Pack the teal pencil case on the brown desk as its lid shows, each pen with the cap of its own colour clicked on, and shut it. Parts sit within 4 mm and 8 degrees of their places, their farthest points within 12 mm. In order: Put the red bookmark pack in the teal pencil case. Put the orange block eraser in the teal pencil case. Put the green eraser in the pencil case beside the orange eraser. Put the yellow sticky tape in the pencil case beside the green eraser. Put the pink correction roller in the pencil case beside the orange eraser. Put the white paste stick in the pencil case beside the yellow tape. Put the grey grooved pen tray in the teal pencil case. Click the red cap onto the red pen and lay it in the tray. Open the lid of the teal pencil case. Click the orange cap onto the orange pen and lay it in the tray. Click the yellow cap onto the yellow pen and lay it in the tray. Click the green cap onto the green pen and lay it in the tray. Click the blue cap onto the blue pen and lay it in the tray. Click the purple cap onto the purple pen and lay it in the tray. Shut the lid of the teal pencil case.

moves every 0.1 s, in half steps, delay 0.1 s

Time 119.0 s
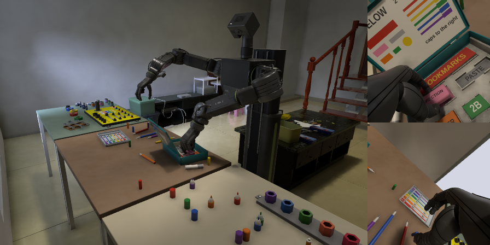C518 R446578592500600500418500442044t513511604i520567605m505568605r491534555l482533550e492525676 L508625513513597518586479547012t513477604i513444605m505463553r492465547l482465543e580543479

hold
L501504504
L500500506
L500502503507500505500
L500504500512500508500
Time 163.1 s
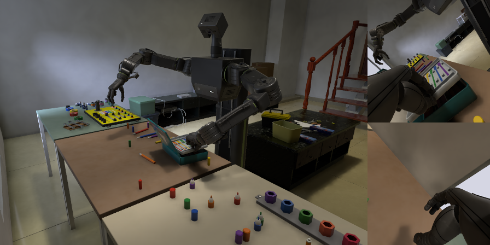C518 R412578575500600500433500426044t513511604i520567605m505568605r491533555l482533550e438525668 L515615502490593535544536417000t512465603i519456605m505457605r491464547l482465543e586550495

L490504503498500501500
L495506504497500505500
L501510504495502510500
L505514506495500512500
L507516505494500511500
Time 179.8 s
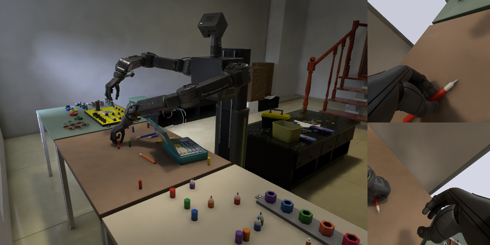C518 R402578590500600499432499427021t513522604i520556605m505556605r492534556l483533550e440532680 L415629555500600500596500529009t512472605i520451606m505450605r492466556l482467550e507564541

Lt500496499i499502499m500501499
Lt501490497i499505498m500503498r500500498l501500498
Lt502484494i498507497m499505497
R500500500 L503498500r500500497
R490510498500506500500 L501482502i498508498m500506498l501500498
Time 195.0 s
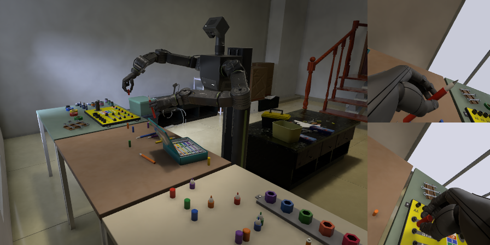C518 R412577640500600500406500467005t512530604i520547605m505546605r492536549l482534544e457527720 L457586584425538554558500581007t513471604i520452606m506451605r491464547l482465542e572568550

R548502451500484500500 L478544554517482525500
R565502428500476500500 L466558574521476537500e472672606
R584500407500472500500 L464578578526470546500e486714668
R597496392500468500500 L470596566525468547500e507722723
R608494383499464498500 L486602539520472536500e523678726
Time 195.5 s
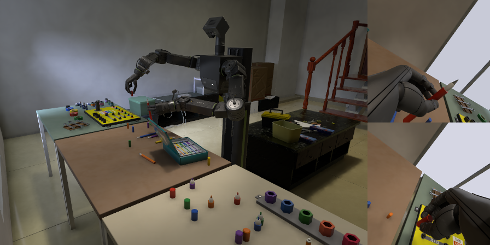C518 R422578628500600500411500455005t512530604i520547605m505546605r492536549l482534544e458527712 L450595595413516547548501588007t513471604i520452606m506451605r491464547l482465542e568598571

R613494379499462498500 L500598518512478524500e528624698
R609504382499460498500 L505584506e523576652
R599516391500460500500 L507566502e513546613
R577536415500460500500 L503542500e506526571
R553552442500464500500 Le501512538
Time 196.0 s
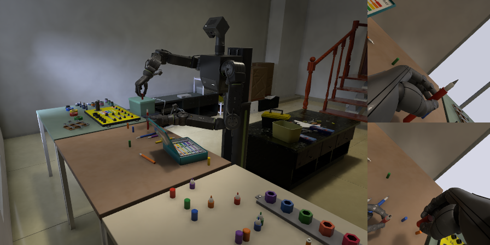C518 R443578605500600501425500434005t512530604i520547605m505546605r492536549l482534544e461528695 L449611598407500538538501593007t513471604i520452606m506451605r491464547l482465542e573616600

R531558471499474498500
R512550490
R506534500
hold
R503506503498498501500
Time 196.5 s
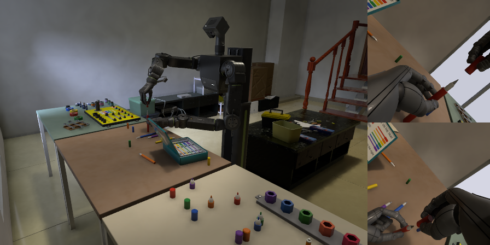C518 R448588599501600500435501424005t512530604i520547605m505546605r492536549l482534544e461534693 L449613598407500538538500593007t513471604i520452606m506451605r491464547l482465542e573616602

hold
R501500502
R501500502500500500500
hold
R501508502497502503500 L503500503503500500500
R501516502491500505500 L503502503504500499500e499502508
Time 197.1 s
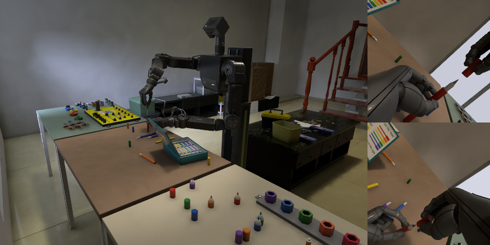C518 R448588599500600500436500423005t512530604i520547605m505546605r492536549l482534544e461534693 L449613598407500538538500593007t513471604i520452606m506451605r491464547l482465542e573616602

R503526503491500505500 L502502506507500499500e499504514
R503528503493500504500 L502502506507500499500e499504514
R503530503 Le499504511
R501528502 Lt501485494i498507497
R501526502e500512497 L501500502502500499500
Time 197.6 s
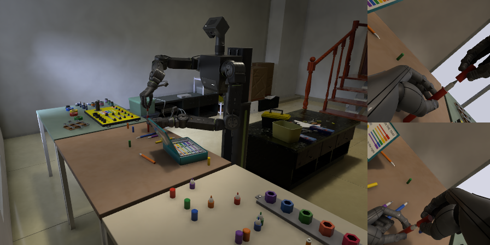C518 R448594599498600496436495424005t512530604i520547605m505546605r492536549l482534544e460538694 L449613599407499538538496593007t513471604i520452606m506451605r491464547l482465542e573617605

R501524502e502506496
R501522502e502508496 Le497500500
R501518502
R501510502
hold
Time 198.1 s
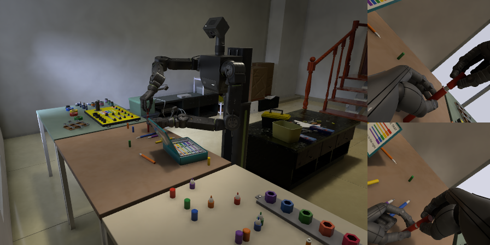C518 R448598599498600496435495424005t512530604i520547605m505546605r492536549l482534544e460539694 L449613599407499538538496593007t512470604i520451605m506451605r491464547l482465542e573617605

hold
hold
Rt502506499i499496499m500498500
R501500502t501502500i500499500m500499500
Rt500499500i500501500m500501500
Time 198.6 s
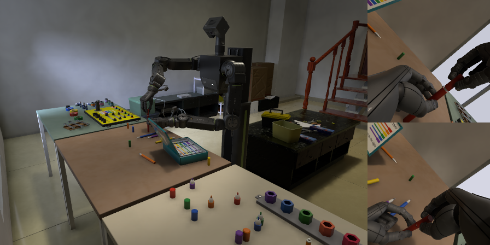C518 R448599599498600496435495424005t512529604i520548605m505547606r492536549l482534544e460539694 L449613599407499538538496593007t512470604i520451605m506451605r491464547l482465542e573617605

Rt500499500
Rt500498499i500502499m500502499
Rt500498500i500503500m500503500
Rt500494500i500506500m500508500r500500501l500500501
Rt500493500i500508500m500509500r500500502l501499502
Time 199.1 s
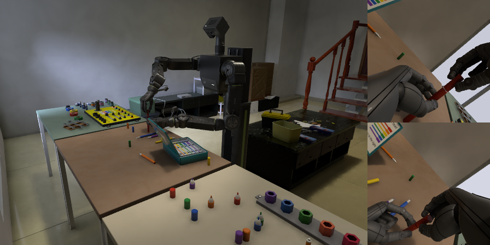C518 R448599599498600496435495424013t512526604i520552605m505551605r492536549l482534544e460540693 L449613599407499538538496593007t512470604i520451605m506451605r491464547l482465542e573617605

Rm500507500r500498505l501498503
Ri500504500 Lt502486495m499507497
Rr500500502l500499502
Rr500500502
R501496502l500500501
R501484502l500500501
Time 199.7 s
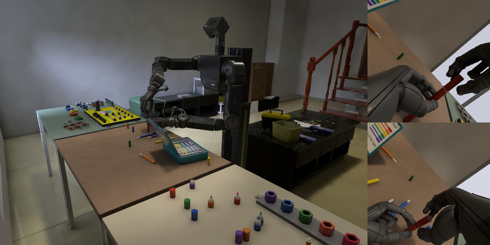C518 R448599599498600496435495424025t512520604i520558605m505558605r492534554l482532548e460540693 L449613599407499538538496593007t512470604i520451605m505451605r491464547l482465542e573617605

R501470502m501501500r500500501
R497458497502500499500l500501501
R493456492504500499500
R487464482509500495500
R485478476510500494500
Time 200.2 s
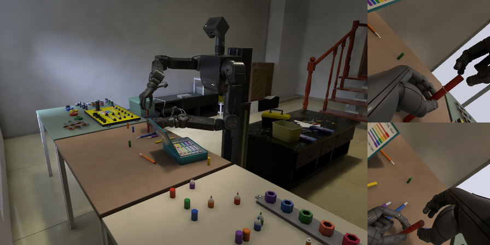C518 R447592598498600497435497424026t512520604i520558605m506559605r492534555l482533550e461536692 L449613599407499538538496593007t512470604i520451605m505451605r491464547l482465542e573617605

R486494478510500494500
R491506487
R495514494
R500518500
R501518502
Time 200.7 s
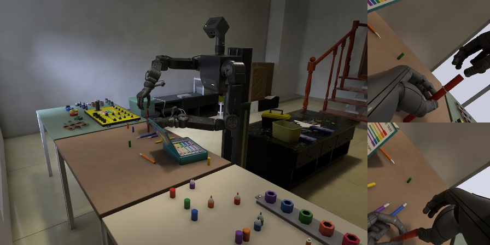C518 R445593595501600502435503424026t512520604i520558605m506559605r492534555l482533550e463537688 L449613599407499538538496593007t513470604i520451605m505451605r491464547l482465542e573617605

R501518502
R501520502
R498524501t501500501
R498526501
Lt501487496
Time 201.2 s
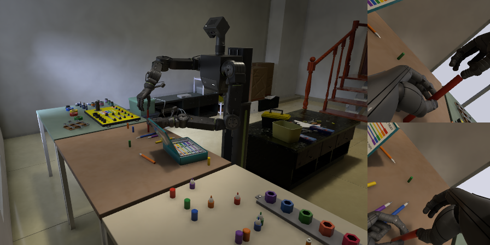C518 R445594595502600502435503424027t512519604i520558605m506559605r492534555l482533550e463538687 L450613599407499537537496593007t512470604i520451605m505451605r491464547l482465542e573617605

R500524503
hold
Rt501502501
hold
R498522501
R498508501e500494503
R498490501
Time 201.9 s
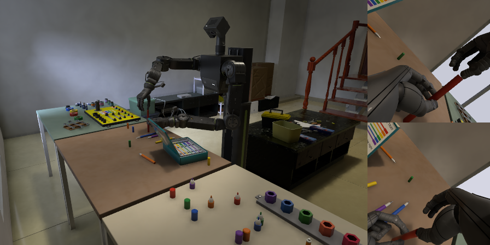C518 R445594595502600503436504424026t513520605i520558605m506559605r492534555l482533550e463538687 L450613599407499537537496593007t512470604i520451605m505451605r491464547l482465542e572617605

R500464500
R503436500 L501496502
R499416517497506503500 L503480503
R488418542498512501500t499499499 L504458502497500500500e496490471
R471436580498516501500 L503426497490508488500e489464399
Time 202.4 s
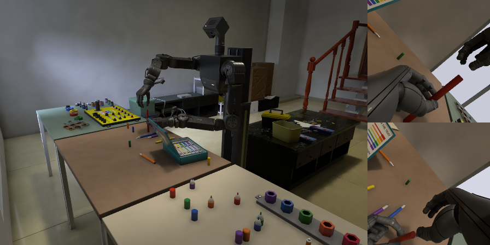C518 R444585596501600502434502425025t513521605i520558605m506559605r492534555l482533550e462532690 L449612599407499538538496593007t512471604i520451605m505451605r491464547l482465542e573616603

R457456616498518501500 L505406490477514473500e480426335
R447476644498516501500 L513388484469520461500
R442486656500516500500e479486645 L520384480464522455500
R440496663500514500500e488494645 L523396480468520459500
R439498666500514500500e498500644 L519418486473518468500
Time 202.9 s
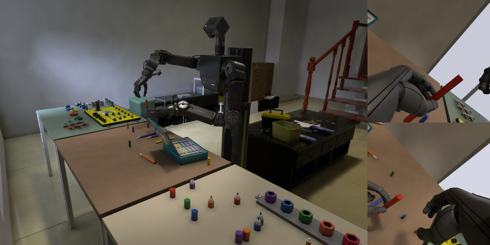C518 R435578619500600501426501432026t512520604i520558605m506559605r492534555l482533550e458528714 L451594596413522544546502589007t512471604i520452605m505451605r491464547l482465542e568599571

R441502667500514500500e508506644 L513448491483512480500
R441504664500514500500e517512639
R445502653500514500500e522512621
R450498635500512500500
R462496606500510500500
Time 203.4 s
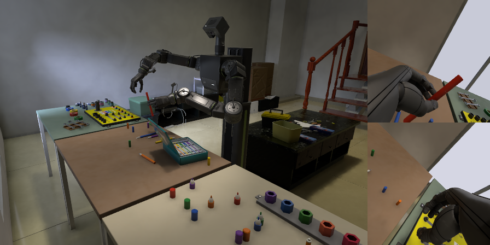C518 R423578650500600500420500439026t512520604i520558605m506559605r492534555l482533550e460529740 L453586594419536547552505585007t512471604i520452605m505451605r491464547l482465542e567590563

R473496579501508502500
R485496547
hold
hold
hold
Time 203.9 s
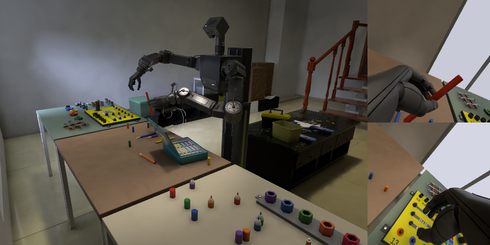C518 R419578662499600500418499443026t512520604i520558605m506559605r492534555l482533550e463530748 L453586594419536547552505585007t512471604i520452605m505451605r491464547l482465542e567590563

R501500502
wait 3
B501503503
R503498500 B506514511
B511528522
R504498489502500499500 B517542532
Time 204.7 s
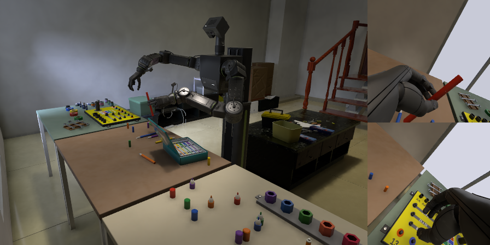C518 R419578658499600499419499441026t512520604i520558605m506559605r492534555l482533550e461530738 L454585590418537545550506586007t512471604i520452605m505451605r491464547l482465542e570590558

B520551540
B521556543
B520555543
B519549539
B516539531
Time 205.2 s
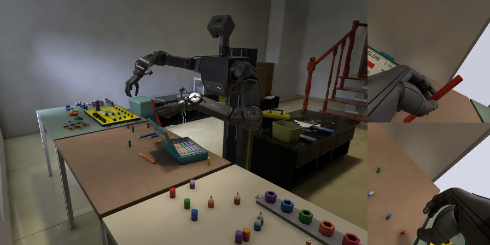C518 R428578601500600500429500429026t512520604i520558605m506559605r492534555l482533550e456530693 L474586540412536532536505593007t512471604i520452605m505451605r491464547l482465542e591590530

B510526521
B504512509
hold
hold
hold
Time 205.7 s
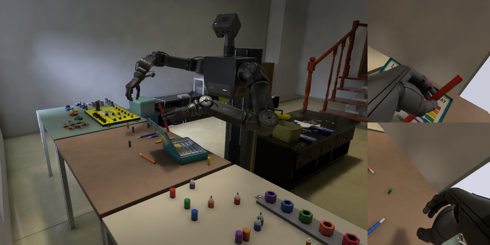C518 R431577589500600500432500427026t512520604i520558605m506559605r492534555l482533550e456530682 L479586530411536529532505594007t512471604i520452605m505451605r491464547l482465542e597590524

hold
hold
hold
hold
hold
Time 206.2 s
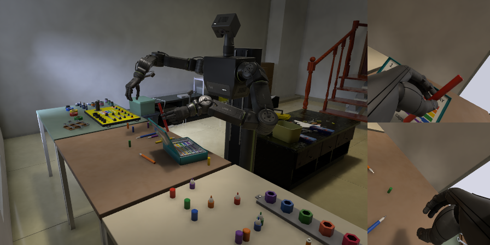C518 R431578589500600500432500427026t512520604i520558605m506559605r492534555l482533550e456530682 L479586529411536529532505594007t512471604i520452605m505451605r491464547l482465542e597590524

hold
hold
L506504498495504494500
L509512495488508484500
L515524490477516470500
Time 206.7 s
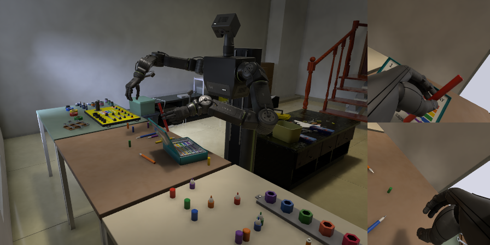C518 R431578589500600500432500427026t512520604i520558605m506559605r492534555l482533550e456530682 L479587529413539529534506594007t512471604i520452605m505451605r491464547l482465542e597589523

L521534482466522458500
L529542475456526448500
L535546473448530442500
L537550473440532443500
L537554473435534445500e498444473
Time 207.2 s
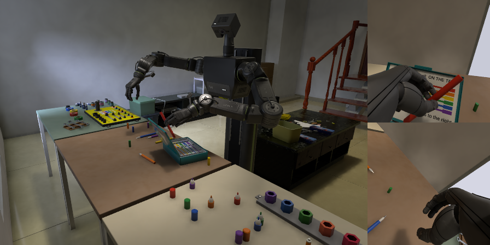C518 R431578589500600500432500427026t512520604i520558605m506559605r492534555l482533550e456530682 L486597524439576524555519581007t512471604i520452605m505451605r491464547l482465542e599577515

L533560477430534449500
L528564481427534455500
L522564489429532461500
L515562495437528470500
L508558501453520480500
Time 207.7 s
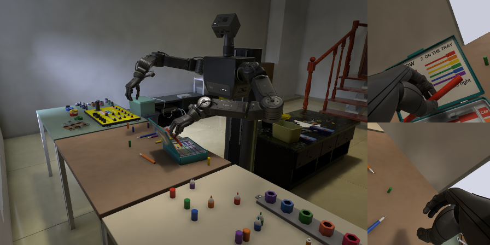C518 R431578589500600500432500427026t512520604i520558605m506559605r492534555l482533550e456530682 L491609520464593497576531557007t512471604i520452605m505451605r491464547l482465542e598573513

L503548503470514486500i499506498
L503534503
hold
L501506502
L501500502498500501500
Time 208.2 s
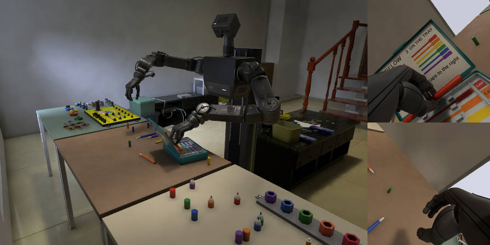C518 R431578589500600500432500427026t512520604i520558605m506559605r492534555l482533550e456530682 L492616520469594486581533548007t512471604i520451605m505451605r491464547l482465542e596575514

hold
hold
hold
L500512503
L498526504499502498500
L498536504
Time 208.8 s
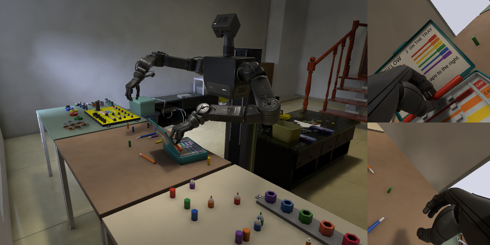C518 R431578589500600500432500427026t512520604i520558605m506559605r492534555l482533550e456530682 L491616520469594486581534548007t512471604i520451605m505451605r491464547l482465542e596576514

L500534503e494510505
L501524502e495506504
Le496502501
hold
hold
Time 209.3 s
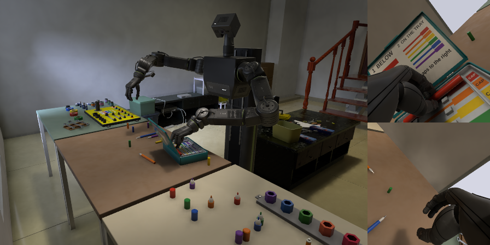C518 R431578589500600500432500427026t512520604i520558605m506559605r492534555l482533550e456530682 L491622521469594486582534547007t512471604i520451605m505451605r491464547l482465542e596577515

hold
hold
hold
L502498499t501486494
hold
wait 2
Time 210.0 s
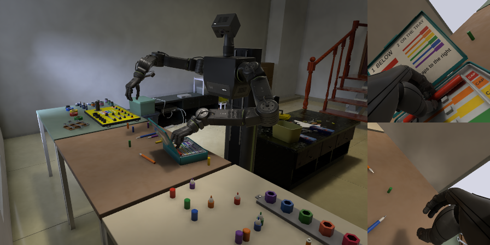C518 R431578589500600500432500427026t512520604i520558605m506559605r492534555l482533550e456530682 L491622520469594486582534547007t512470604i520451605m505451605r491464547l482465542e596577515

Lt501489497i499505499m500505498
Lt500496499i500502499m500502499
Lt500501500i500499500m500499500
Lt500501500i500498500
Lt500501500i500498500m500498500
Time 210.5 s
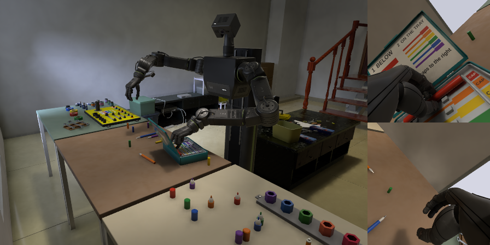C518 R431578589500600500432500427026t512520604i520558605m506559605r492534555l482533550e456530682 L491622520469594486582534547010t512473604i520450605m505450605r491464547l482465542e596577515

Lt500502500i500497500m500497500
Lt500503500i500497500m500497500
hold
Li500498500
Li500498500
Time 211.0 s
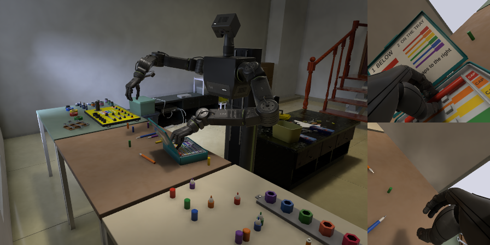C518 R431578589500600500432500427026t512520604i520558605m506559605r492534555l482533550e456530682 L491622520469594486582534547015t512475604i520448605m505447605r491464547l482465542e596577515

L503496500t500501500i500498500
L507482502
L511462506
L515434508498504501500i500499500r500501502l500501502
L512410508500508500500t501500500m500499500r500502503
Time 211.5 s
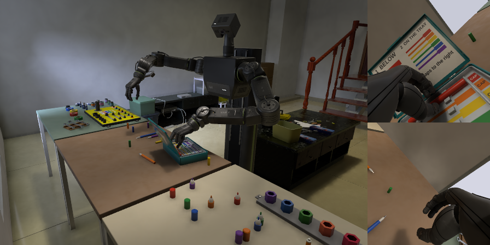C518 R431578589500600500432500427026t512520604i520558605m506559605r492534555l482533550e456530682 L492617521469594485582534546017t512475604i520446605m505446605r491464547l482465543e597575514

L497380497500514500500r500502506l501502505
L474356485500518497500l500500503e484426472
L452344472504520489500l500500502e452416472
L435340464509522477500r500500502l500500501e419408477
L424354460512518465500e389408487
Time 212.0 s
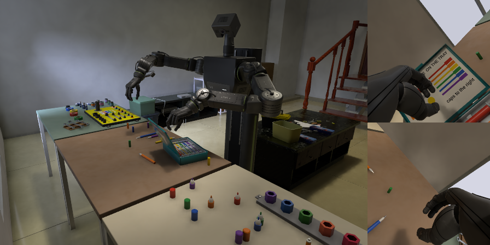C518 R431578589500600500432500427026t512520604i520558605m506559605r492534555l482533550e456530682 L487592517473596490588529538017t513475604i520445605m505446605r491466553l481467547e592562509

L419376461515516456500r500500502l501500501
L424428467515510453500l501500501
L435480474515506456500l500500501e383448524
L457522484511502464500l500500501e412464523
L478542493508500472500l500500501
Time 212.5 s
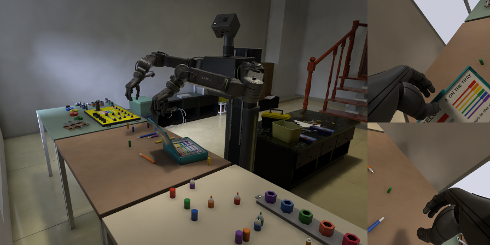C518 R431578589500600500432500427026t512520604i520558605m506559605r492534555l482533550e456530682 L474579511501600501594499533017t513475604i520445605m505446605r491466555l482467549e570549511

L493536498
hold
hold
hold
hold
